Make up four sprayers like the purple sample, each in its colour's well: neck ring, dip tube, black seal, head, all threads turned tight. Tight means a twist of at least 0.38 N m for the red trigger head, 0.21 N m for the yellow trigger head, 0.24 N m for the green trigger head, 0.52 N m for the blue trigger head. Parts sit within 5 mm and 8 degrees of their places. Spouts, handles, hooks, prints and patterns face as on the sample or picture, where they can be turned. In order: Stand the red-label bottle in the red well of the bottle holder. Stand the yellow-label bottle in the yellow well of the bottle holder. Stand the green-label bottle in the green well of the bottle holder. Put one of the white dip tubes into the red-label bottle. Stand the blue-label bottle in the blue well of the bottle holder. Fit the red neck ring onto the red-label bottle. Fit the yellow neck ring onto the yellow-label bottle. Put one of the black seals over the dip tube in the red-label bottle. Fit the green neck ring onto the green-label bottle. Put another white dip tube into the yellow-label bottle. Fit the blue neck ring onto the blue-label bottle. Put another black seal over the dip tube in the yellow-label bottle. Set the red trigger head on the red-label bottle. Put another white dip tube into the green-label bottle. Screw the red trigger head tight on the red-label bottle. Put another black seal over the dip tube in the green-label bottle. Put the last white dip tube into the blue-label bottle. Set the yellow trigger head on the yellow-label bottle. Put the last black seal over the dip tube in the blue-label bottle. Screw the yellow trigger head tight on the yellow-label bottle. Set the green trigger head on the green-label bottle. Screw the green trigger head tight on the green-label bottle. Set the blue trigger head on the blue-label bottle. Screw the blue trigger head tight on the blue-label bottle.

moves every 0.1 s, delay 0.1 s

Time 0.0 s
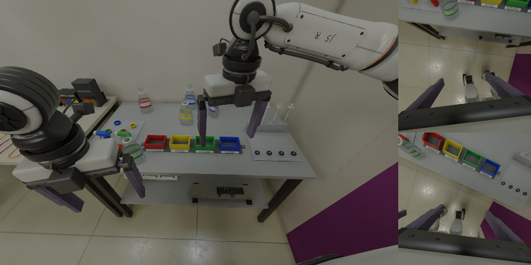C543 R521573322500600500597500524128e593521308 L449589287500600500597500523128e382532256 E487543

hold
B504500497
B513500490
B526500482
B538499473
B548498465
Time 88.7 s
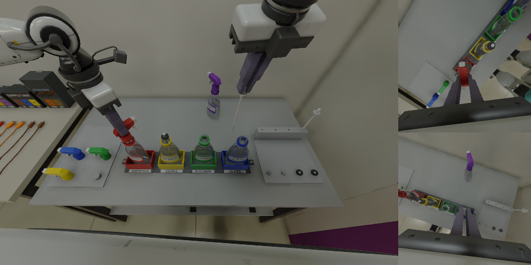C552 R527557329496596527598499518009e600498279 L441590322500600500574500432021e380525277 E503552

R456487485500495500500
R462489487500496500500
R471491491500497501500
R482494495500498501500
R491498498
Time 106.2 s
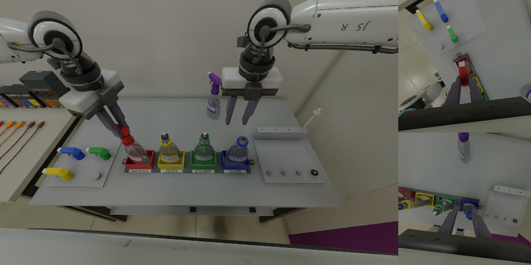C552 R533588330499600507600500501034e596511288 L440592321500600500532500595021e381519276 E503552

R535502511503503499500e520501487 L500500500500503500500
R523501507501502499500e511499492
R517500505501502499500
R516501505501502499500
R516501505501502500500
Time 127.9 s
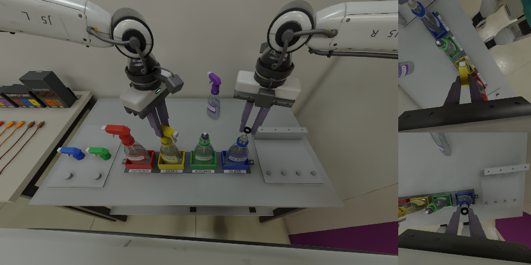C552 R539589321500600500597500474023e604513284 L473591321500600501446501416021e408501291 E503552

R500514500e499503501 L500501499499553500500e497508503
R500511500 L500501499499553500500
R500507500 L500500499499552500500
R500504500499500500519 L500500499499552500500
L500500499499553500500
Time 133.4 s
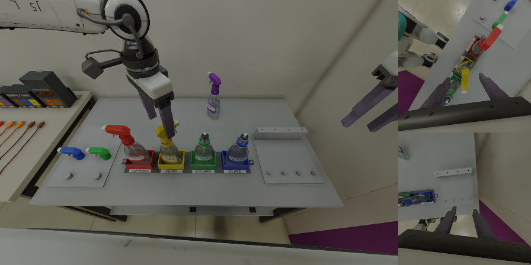C552 R607575313500600500597500474050e634521245 L473584321500600500427500568088e405503291 E503552

L500500500501448500500
L500500500500448500500e505487495
L500500500500447500500
L500499500500447500500
L500500500500448500500
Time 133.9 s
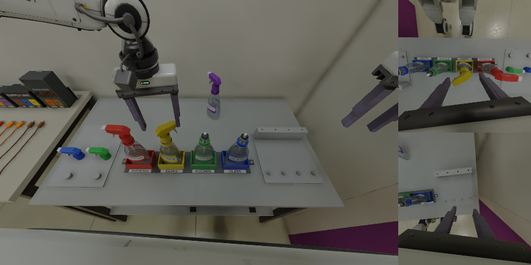C552 R607575313500600500597500474050e634521245 L473584321500600500403500474088e408497289 E503552

L500500500500448500500
L500500500500448500500e508486495
L500501500500450500500
L500509500500462500500
L500518500500475500460
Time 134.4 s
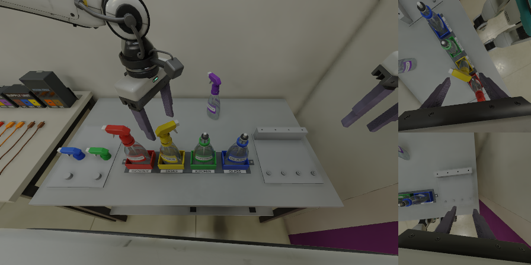C552 R607575314500600500597500474050e634521245 L473584321500600500468500405088e411491287 E503552

L500518500500481500460
L500513500500483500460
L500507500500490500460
L500503499500497500460
L500500500500500500460
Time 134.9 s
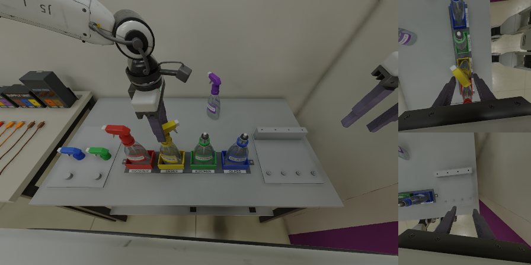C552 R607575313500600500597500474050e634521245 L473591321500600500504500400047e414491288 E503552

L500500500500500500473
L500500500
hold
hold
L500500500500516500500
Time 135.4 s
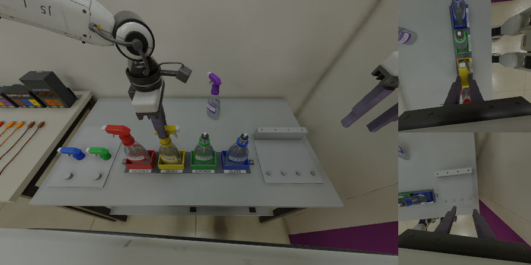C552 R607575313500600500597500474050e634521245 L473592321500600500505500400021e414491288 E503552

L500500500500534500500
L500500500500544500500
L500500500500550500500
L500500500500553500500e494511504
L500500500500553500500
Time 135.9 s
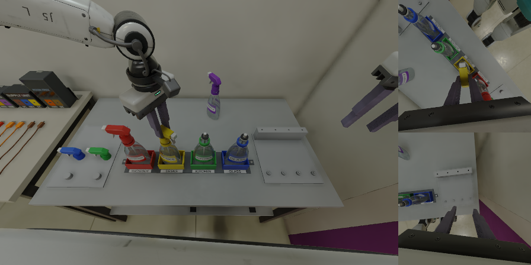C552 R607575313500600500597500474050e634521245 L473592321500600500437500423021e411496290 E503552

L500500500500553500500
L501500500500554499500
L501500501500554499500
L500500500500553500500e496508502
L500500500500553500500
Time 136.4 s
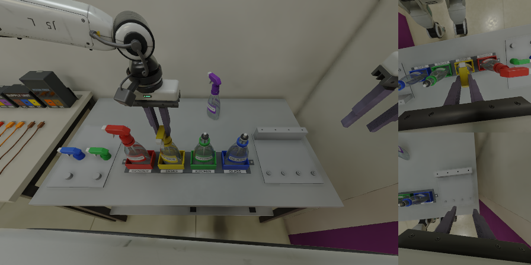C552 R607575313500600500597500474050e635521245 L473592321500600500401500514021e407503292 E503552

L500500500500554500500
R500500500 L500500500500554500500
L500500500499553499500e496508501
L500500500499553499500
L501500499499552500500
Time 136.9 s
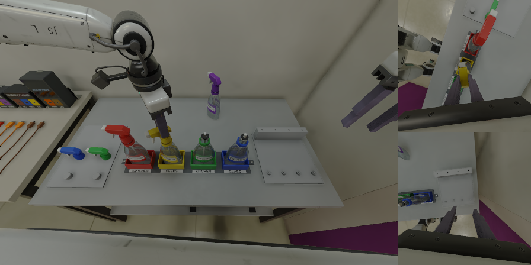C552 R607575313500600500597500474050e634521245 L473592321500600500460500592021e406507293 E503552

L501500499499543500500
L500500499499532500500
L500501499499523499500e499501500
L500501499499518500500
L500501499499514500500
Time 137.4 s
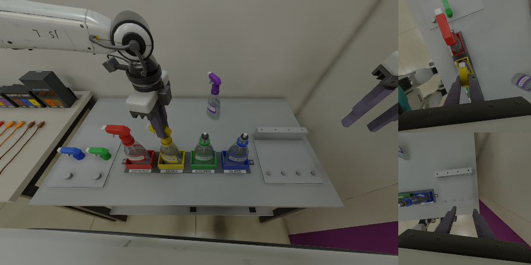C552 R607575314500600500597500474050e634521245 L473592321500600501523499597021e404510294 E503552

L500501499499510500500
L500501499499507500500
hold
hold
L500501498499492500500
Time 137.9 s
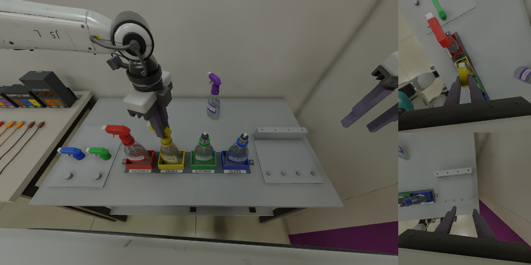C552 R607575313500600500597500474050e634521245 L473592321500600501532500595021e404511294 E503552

L500500498499481500500
L501500499499479499500
L501500500499483499500
L500500501500487500500
L500500500500492500529
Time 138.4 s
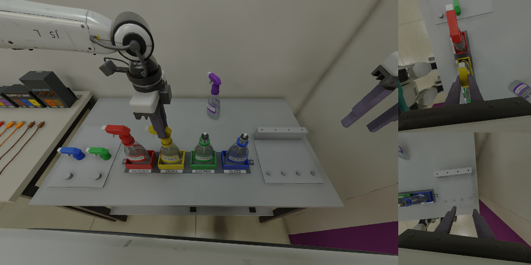C552 R607575313500600500597500474050e635521245 L473592321500600500503500600021e405510294 E503552

L500500500500496500500
hold
hold
hold
hold
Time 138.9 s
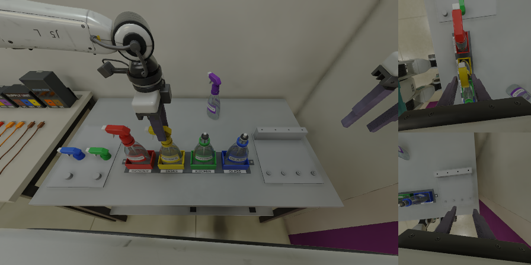C552 R607575313500600500597500474050e634521245 L473592321500600500498500600050e405510294 E503552

L500499500
L500493500
L499486500
L494477501
L486471501
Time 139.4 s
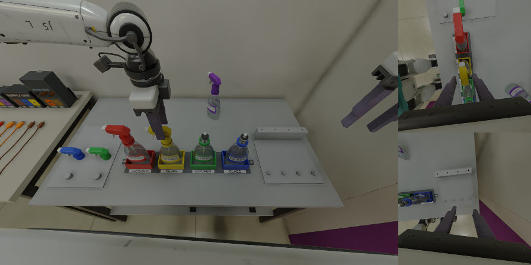C552 R607575313500600500597500474050e634521245 L473588321500600500498500600050e404509293 E503552

L473479502e480494484
L460492503e472501480
L453499504500501500500e468507477
L451500504
L451500504
